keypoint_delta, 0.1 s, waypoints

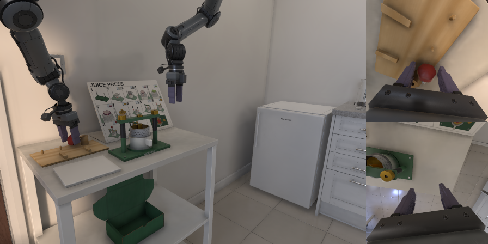R -31 139 992, 0 100 0, 41 0 91, 60. L -468 297 878, 6 99 13, -91 0 40, 57. Base. Camera 334, 0 24 97, 100 -1 0

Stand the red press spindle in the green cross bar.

R500499500 L500504501499499500499500499 B500500500
